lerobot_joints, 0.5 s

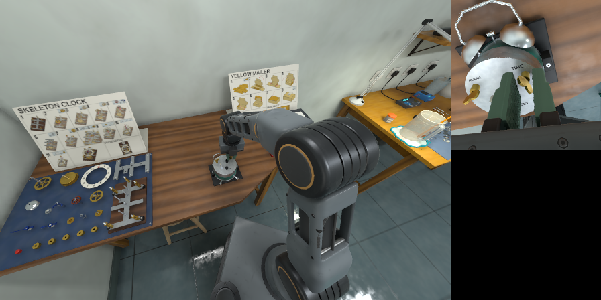R joints -40 22 106 0 52 -167, 397 282 99, 0 0 -100, 45 -90 0, 17. Torso joints 472. Base. Head 17 52. Camera 12 189 643, 59 18 -79, 29 -96 0
{"j1.pos": -39.9, "j2.pos": 21.7, "j3.pos": 105.8, "j4.pos": 0.0, "j5.pos": 52.2, "j6.pos": -166.6, "grip.pos": 18, "t1.pos": 472.5, "forward.pos": 0.0, "left.pos": 0.0, "turn_left.pos": 0.0, "pan.pos": 17.0, "tilt.pos": 52.1}

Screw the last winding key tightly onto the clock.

{"j1.pos": -39.8, "j2.pos": 21.7, "j3.pos": 105.9, "j4.pos": 0.0, "j5.pos": 52.1, "j6.pos": -165.6, "grip.pos": 0, "t1.pos": 472.5, "forward.pos": 0.0, "left.pos": 0.0, "turn_left.pos": 0.0, "pan.pos": 17.0, "tilt.pos": 52.1}
